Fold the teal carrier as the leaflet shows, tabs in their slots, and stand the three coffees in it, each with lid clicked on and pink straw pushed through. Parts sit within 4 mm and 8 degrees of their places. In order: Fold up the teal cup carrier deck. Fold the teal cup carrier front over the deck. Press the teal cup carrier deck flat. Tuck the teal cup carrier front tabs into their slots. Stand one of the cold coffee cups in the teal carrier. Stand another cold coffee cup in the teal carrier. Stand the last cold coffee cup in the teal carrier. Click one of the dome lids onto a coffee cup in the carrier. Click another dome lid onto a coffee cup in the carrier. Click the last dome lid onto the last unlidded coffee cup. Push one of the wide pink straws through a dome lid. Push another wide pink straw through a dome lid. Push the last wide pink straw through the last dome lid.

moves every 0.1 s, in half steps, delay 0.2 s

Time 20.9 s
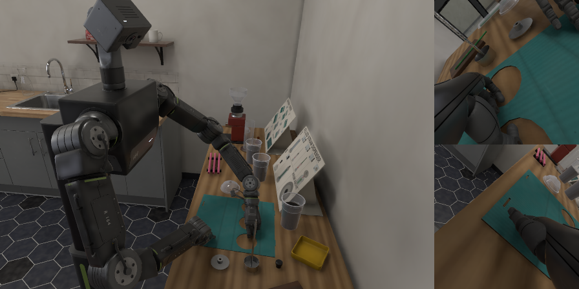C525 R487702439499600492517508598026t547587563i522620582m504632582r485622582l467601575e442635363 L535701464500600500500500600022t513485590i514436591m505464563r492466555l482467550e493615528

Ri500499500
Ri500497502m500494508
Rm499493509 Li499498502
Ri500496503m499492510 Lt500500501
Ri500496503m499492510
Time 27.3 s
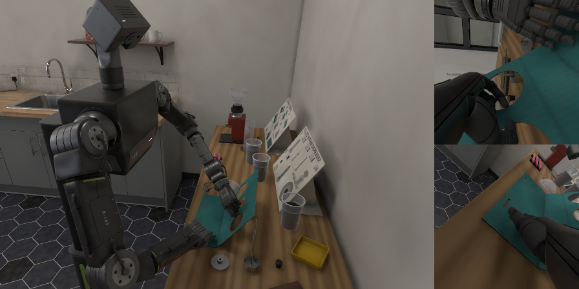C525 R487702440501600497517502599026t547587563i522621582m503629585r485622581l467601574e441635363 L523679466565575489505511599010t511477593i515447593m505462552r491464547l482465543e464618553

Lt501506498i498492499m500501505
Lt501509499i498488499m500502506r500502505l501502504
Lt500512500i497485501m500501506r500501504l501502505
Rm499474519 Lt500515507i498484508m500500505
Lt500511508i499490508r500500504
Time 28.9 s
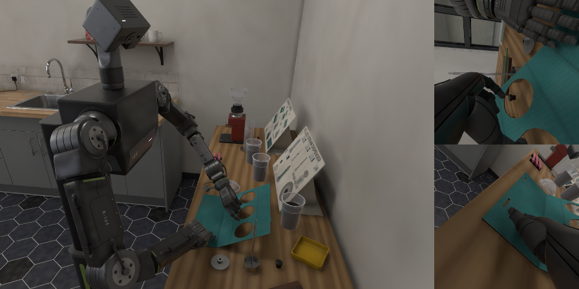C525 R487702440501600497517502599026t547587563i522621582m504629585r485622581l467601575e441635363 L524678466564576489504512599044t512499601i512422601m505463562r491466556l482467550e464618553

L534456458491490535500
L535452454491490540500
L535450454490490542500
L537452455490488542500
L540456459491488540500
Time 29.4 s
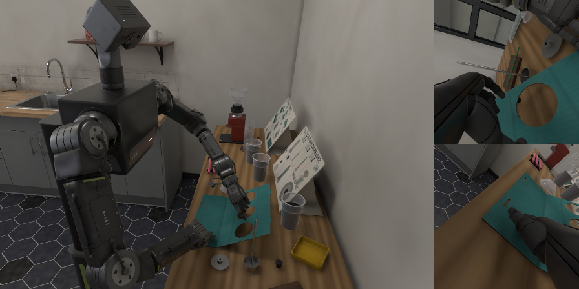C525 R487702440501600497517502599026t547587563i522621582m504629585r485622581l467601574e441635363 L529671459548587488495516598044t512499601i513422601m505463562r491466556l482467550e476613550

Rm499475520 L543466462491486540500
L546478470494484539500
L550490476496482538500
L553498480496480538500e542490453
L556502483496480538500
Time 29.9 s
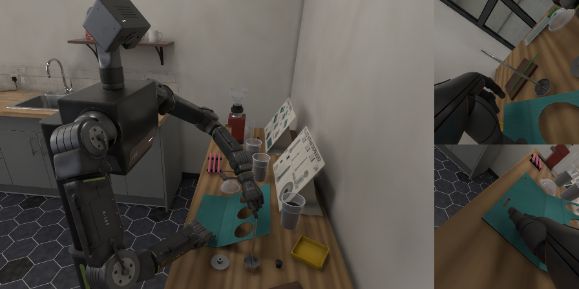C525 R487702440501600497517502599026t547587563i522621582m504630585r485622581l467602574e441635363 L536664450522597486480519596044t512499601i513422601m505463562r491466556l482467550e489608542

Rl500499500 L557504484497478536500
L557504484497478536500
Rm499474520 L557504484497478536500
Rl499503496 L555504485497480536500
L552504486498482534500
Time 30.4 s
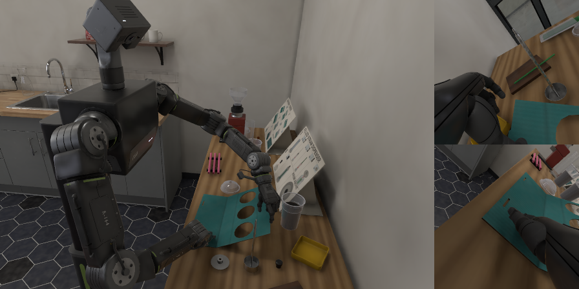C525 R487702440501600497517502599026t547587563i522621582m504630585r485622581l467600576e441635363 L547664446497599485462512591044t512499601i512422601m505463562r491466556l482467550e497607531

L542504488499486526500
Rm499474520 L530502491500488520500
L515502496
Rl500502497 L507500499
hold
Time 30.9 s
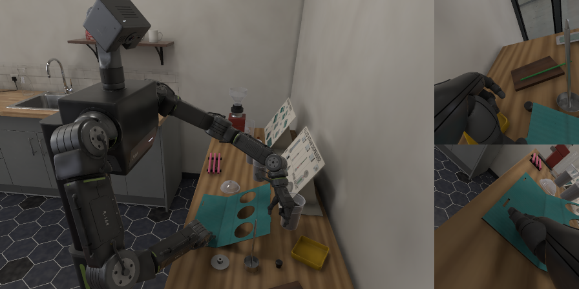C525 R487702440501600497517502599026t547587563i522621582m504630585r485622581l467601575e441635363 L557665443476595482449503586044t512499601i513422601m505463562r491466556l482467550e502607519

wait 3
Rm499473520
L499500502
hold
L501500503
Rm499474520
L500500500
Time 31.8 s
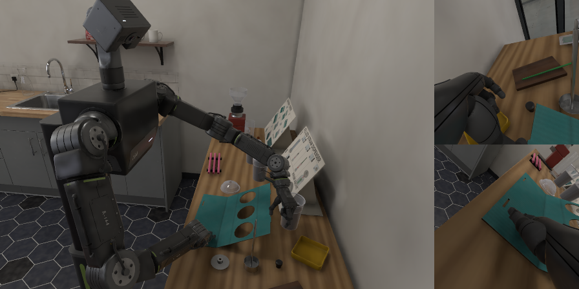C525 R487702440501600498517502599025t547587563i522621582m504629585r485622581l467601574e441635363 L558665443474595482448502585044t512499601i513422601m505463562r491466556l482467550e503607517

hold
hold
L506508501
Rl500499500 L513520499499500502500
L520538500500500504500
L522552501500500504500
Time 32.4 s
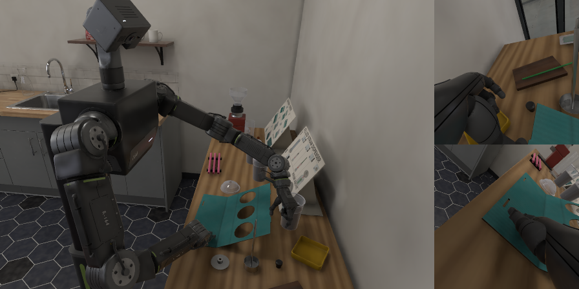C525 R487702440501600497517502599026t547587563i522621582m504629585r485622581l467602574e441635363 L558666443474595482448502585044t512499601i513422601m505463562r491466556l482467550e503607517

Rl499503496 L510560502502500505500
L494554504501500507500
L475530507501498507500
L460498511501498507500
L447468516503500508500e491492575
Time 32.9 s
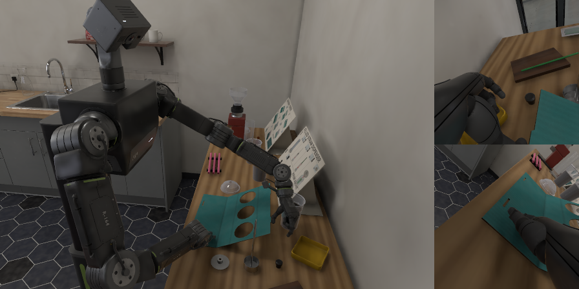C525 R487702440501600497517502599026t547587563i522621582m504630585r485622581l467601575e441635363 L560676443470594482448499585044t512499601i513422601m505463562r491466556l482467550e503610507

L434452521503500508500e491484590
Rl500502497 L426446524501500507500t507505500e487480595
Rm497473521 L430438526499500506500e483476589
L431442528t503502499e479476583
L430446530499500506500t502502499e476474579
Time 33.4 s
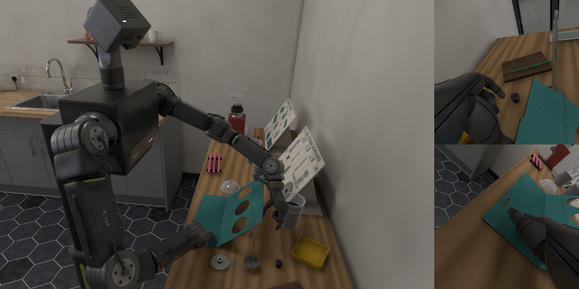C525 R487702440501600497517502599026t547587563i523621582m504629585r485622581l467601574e441635363 L549668447466593484448495585044t512499601i513422601m505463562r491466556l482467550e501609520

Rm498473520 L429450532
L426454533
L425460532t500501500
Rm498473520 L422466533
Rm498473520 L420472533
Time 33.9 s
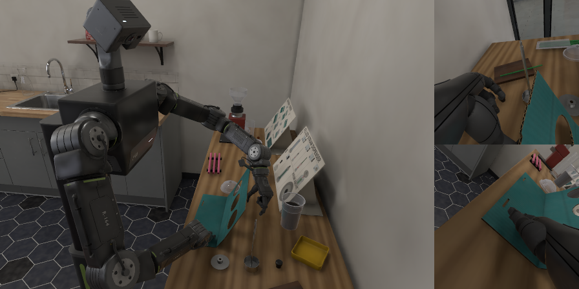C525 R487702440501600498517502599025t547587563i523621582m504629585r485622581l467601574e441635363 L535658453464592484447494585045t514500600i513422601m505463562r491466556l482467550e496604537

L418476532t500501500
L419482530
L417488529498500504500t500501500
L416496526498500505500t500501500
L416502522497498507500
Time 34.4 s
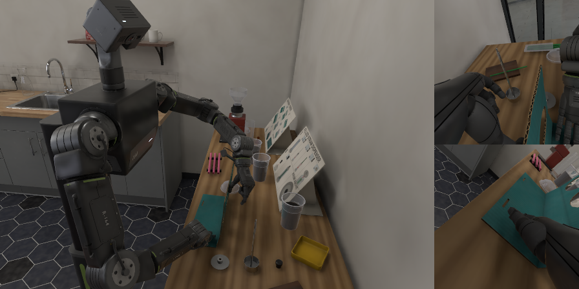C525 R487702440501600498517502599025t547587563i523621582m504629586r485622581l467602574e441635363 L518652459464592484447494585044t513499600i513422601m505463562r491466556l482467550e488599550

Rl500499500 L415510519495498507500
L417518516494498508500
L419526515497498507500
Rl499503496 L424536514499496508500
Rm498473520l499504495 L428544514502492505500t501503499
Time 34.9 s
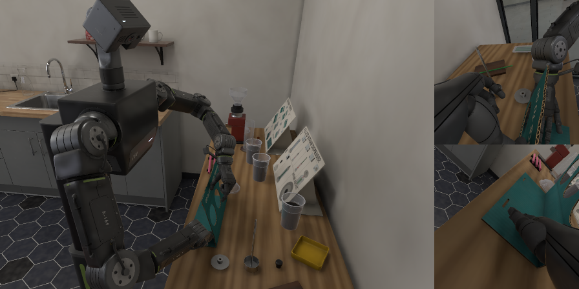C525 R487702440501600498517502599025t547587563i523621582m504629586r485622581l467599576e441635363 L501654464460590480446495584043t512498600i513422601m505463562r491466556l482467550e479597559

Rl499504494 L433554514505490504500
Rl499504495 L442560514511484500500
Rl499503495 L450564513516480498500
Ri500498502m501472521l499503495 L459566513522476494500t501503500
L467564510526474492500
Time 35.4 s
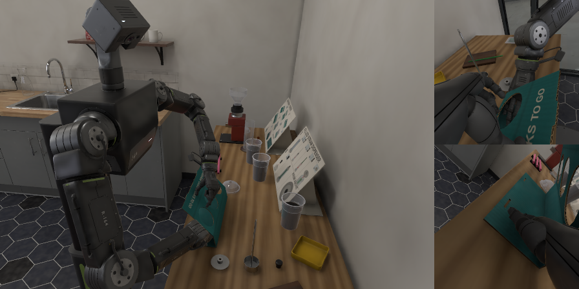C525 R486703440501600498517502599026t547587563i522621581m502630584r485622581l467602573e441636363 L486664467459589481441490580043t512498599i513422601m505463562r491466556l482467550e472599562

Ri500499501m501471522l499502495 L475558507529474489500e482548481
Ri500500499l499502495 L482552501529476489500t500502500
Ri500500499m502470523r500499501l500500498 L487546499530480487500
Ri500499500r500499501l500499500 L490544498529482489500
L490540498526486485500t500499500
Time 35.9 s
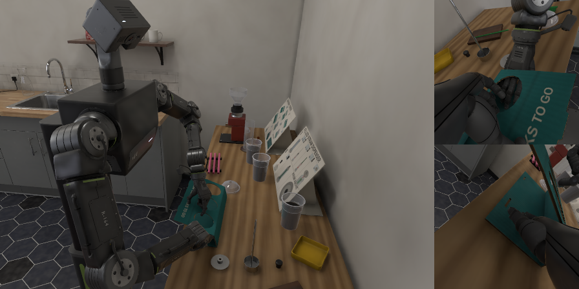C525 R487703439501600498517502599027t547587563i522622580m502632582r485622580l466603572e441636363 L481676469467594492427480566044t512499599i513422601m505463562r491466556l482467550e467607560

Rm502470524l500499500 L491534496520494485500
Rr500497504l500502497 L491530496513504481500
Ri500499502 L490526498504514480500
Rm502469525 L489524500499522478500
Ri500498503r500498503l499502497 L489524500494526478500
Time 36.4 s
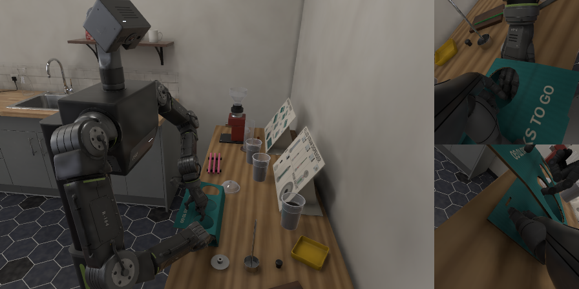C525 R487704439501600498517502598028t547587563i523622578m503633580r485624579l467601575e441636363 L479682468476597505422478559044t510500599i513422601m505463562r491466556l482467550e465616554

Rm502467527r500497504 L490522502493526477500
Ri500497504r500496506 L492522503490526478500
Ri500496505 L496520505488524477500
Ri500496506 L499520506486524478500
Ri499495507r499494508 L499520506486524478500
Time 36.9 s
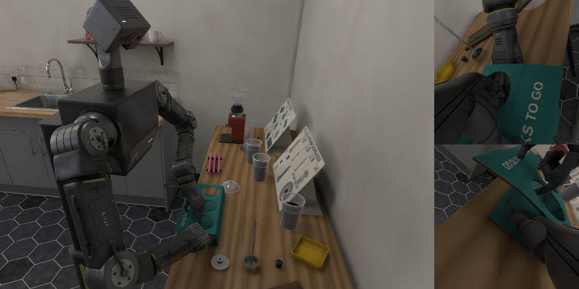C525 R487704439501600499518501598030t547587563i523624576m504635577r486626576l467601574e441636363 L478685468491600505432491573043t511499599i513422601m505463562r491466556l482467550e463617555

Ri499494508r499494507 L501516507486526478500
Ri499492509 L504518506487526479500
Rr499493508 L506518507487526479500
Ri499492509r499492509 L506518507489526480500
Ri498491509r499492510 L508520508489526480500t495498501
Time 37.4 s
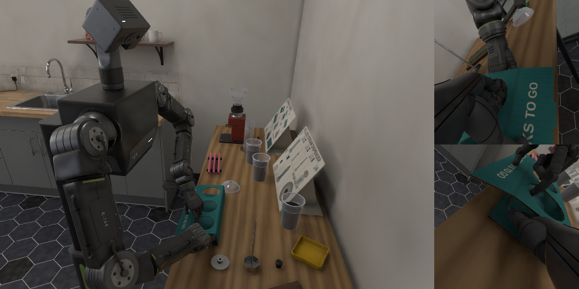C525 R487704439500600499518501598030t547587563i523623578m505634578r486626577l467601574e441636363 L478687468505600497446506584044t515499599i513422601m505463562r491466556l482467550e460614558

Ri498491510m499466528r498491510 L510520507489526480500
Ri498490510r498490511 L512518507489526480500t492499501
Rr498490511 L515516506492522483500t491500501
Ri497490510r498489512l500499500 L515514506493516486500
Rm498467527r498488512
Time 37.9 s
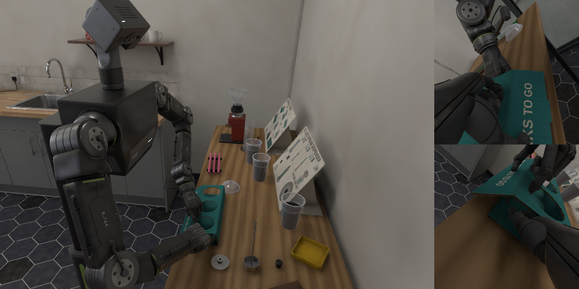C525 R487704439500600500518500598029t547587563i524623578m505634579r486625578l467602574e441636363 L478689468515598489463516591041t518497598i512422601m505463562r491466556l482467550e459612560

Ri497491510r498487513 Lt489501501
Rr497486513l499503496
Ri497491510
Ri496489511m497467527
Ri496488512r497487513 Lt488502501i501501500
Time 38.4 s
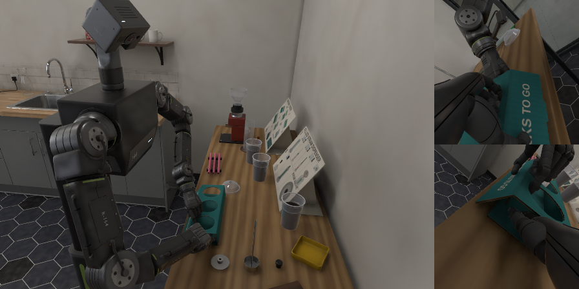C525 R487704439500600500517500598029t547587563i523622579m505634579r486624578l467600576e441635363 L479689469518597486468519593041t519496598i512422601m505463562r491466556l482467550e458612560

Rr497486513 L509508504500504496500
Ri496488512m497469525r497486514l500502497 L511506505
L511502505502506495500t487501501
Ri496487512r497485514 L511496505503510493500t487501500
R497506501482500501500r498484514 L508492501504512491500
R498508499484500502500i498488511m499469524r499485514 L510490502507514490500t488499500
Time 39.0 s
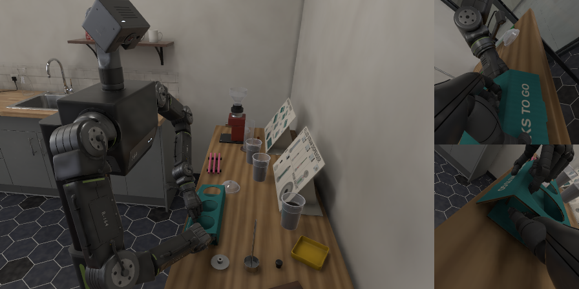C525 R487704439499600500517500599027t547587563i522621581m503632581r485623580l467601574e441635363 L479689469519597487469519593043t517499599i512422601m505463562r491466556l482467550e459612560

R496512498487500501500m499472522r499485514 L510488502507516488500t487498500i503501500
R497514497490500502500m499472522r499486512 L510488502508518486500t487497500
R497518497495498502500m500472521r500487511 L511492500506520485500t487497500i504501500
R497520497497498503500i500492507r501486511 L513496501506522487500i505502501
R498520495497500503500i500492507m501474519r501488510 L511500500502520490500
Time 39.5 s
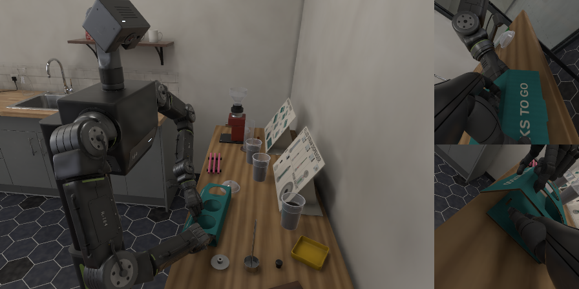C525 R487703440501600503517497598024t547587563i520617585m502629586r484619585l467601574e440635362 L480686470523597490477516596046t517501599i510421601m505463562r491466556l482467550e462610561

R498520495495500502500i501494506m502475518r501489509 L511504500501516492500i505503501
Ri502496504m502477517r502491507 L509506500500512496500i505504501
Ri502497503m503477516r502492506
Ri502497502m503478516r502493506 Li504505500
Ri502498502m503478516r502493506l500499500
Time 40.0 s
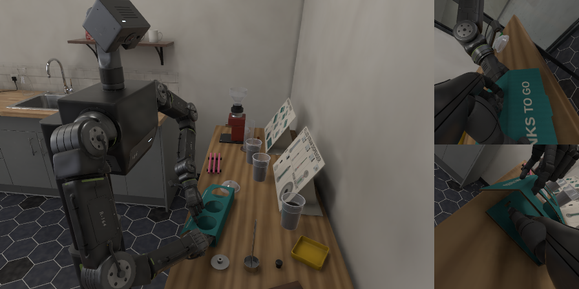C525 R487704440503599510517490598022t547587563i521616586m502626588r484616588l467602574e439635361 L481686470528595490487514598046t514500600i512420601m505463562r491466556l482467550e464608561

Ri501498502m503479516r502494505 L504504500t492497499
R495514496487498505500i501499501m503479515r502495505
Rm502480515r501496504l499503496 Li503505501
Ri501499500m503480515r501496503l499504495 L504504500499504497500t493497500
Ri501500500m503481515r501497503 Li503506501
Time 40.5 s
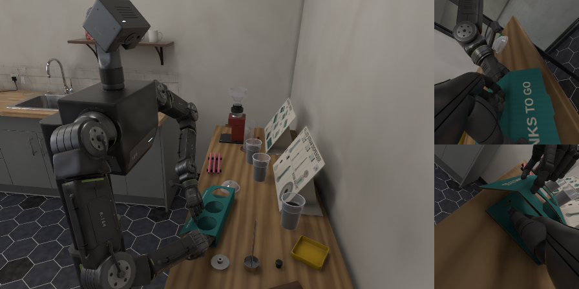C525 R487704440503599510518490598023t546587563i522617585m503627588r485617587l467599576e439635361 L482686470528596490488514598045t514500599i513421601m505463562r491466556l482467550e465608561

Ri501499501r501497503
Ri501499501m503481515r501498502
Ri501500500m503481515 Lt494497499
Ri501501499
Rm503481515r501499501 L504502500498500499500i502506500
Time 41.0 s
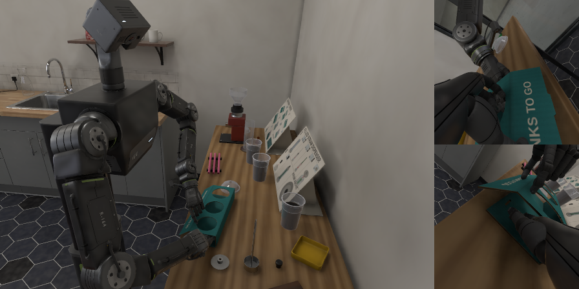C525 R487704440503600509518490598023t546587563i522618584m503628587r485619586l467601574e439635361 L482686470528595490488514598045t514500600i513421601m505463562r491466556l482467550e464608560

Ri501501499m503481515r501499500 L503500499497496501500t495497500
Ri501501499r501500500 L503500499494488504500
Ri501501499m504481515r501501499 L502500501492482508500t496498500
Ri500501499r501501499 L504500502490476509500i500501501
Rm504481516l500499500 L504500502490472509500i499497500e478508501
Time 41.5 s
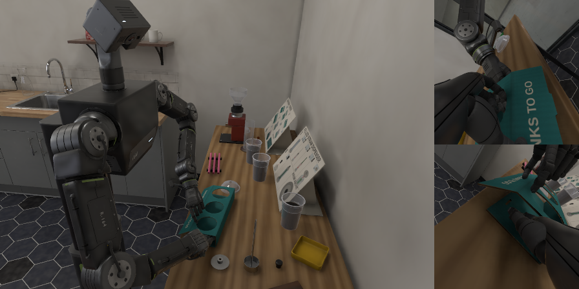C525 R487705439503600509518491598025t546587563i523620582m503629586r485619584l467602574e439635361 L482686469527596489485515598042t512499599i514425601m505463562r491466556l482467550e463609561

Ri499500500r501501499 L504500502490470509500i498496500
Ri499500500r501500500l500502497 L502500501490470509500i498496499
R495510498488498503500 L502498501492470509500
R495510498485498504500r499500500 L500498500492470509500
R495508498482498505500 L500498500491470511500t501500500
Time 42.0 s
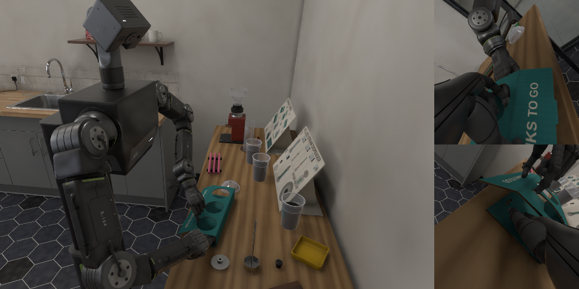C525 R487705440502600508518491598025t546587563i523620582m503629585r486621582l467600576e440635361 L482686470523597488465520592041t509497599i513423602m505463562r491466556l482467550e459610561

R496506498478498506500 L500498500489470510500
R496506500475498507500r499501500 L502496501491472511500t502500500
R496506500473498506500 L504494500494472513500
R497506501476498505500 L507490499500476515500
R497508501478498506500m505478519 L512488499505480519500t502500500
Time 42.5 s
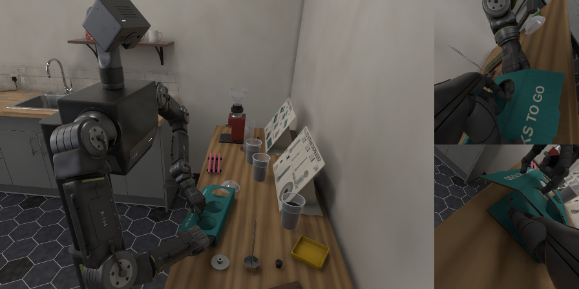C525 R487704439501600503518497598026t546587563i522621581m503630584r486622581l467601574e440635362 L482685470518597486445522580042t509497599i513422601m505463562r491466556l482467550e454612561

Ri500499500m505477520r499499501l500499500 L513484499510484522500
Rm504476520r499498501l499501498 L514482498511486525500
Ri500499501m504476521 L512480497513486525500
Rm504475521r499499501l499503496 L512482497512486527500
Rm504475521 L512482497514486528500
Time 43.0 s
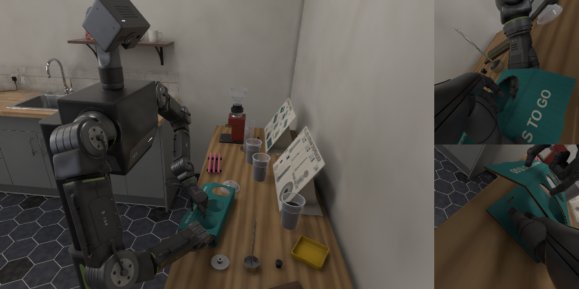C525 R487703439500600498518502598027t546587563i522621580m504631583r485622581l467600575e441635363 L484682470506599491431510572043t512498599i513422601m505463562r491466556l482467550e457613560

L510486498514488528500
Rr501500500l500502497 L507492499517490527500
Rm503475520 L503500497517494525500
L501510498519496526500
R495516498m503474520 L497516497518498523500
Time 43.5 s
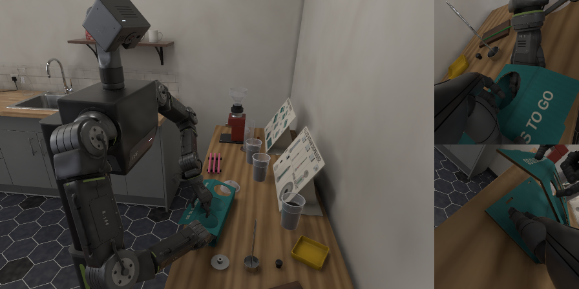C525 R487703439501600498518502598026t546587563i522620581m504630584r485622582l467601574e441635363 L485679469486599501424489564042t512498599i513422601m505463562r491466556l482467550e464613557

L496520498516500518500
Rm503474520 L493520501510504511500
Rm503474520 L489518504504512502500
L486518507497518492500
L483516508491522485500
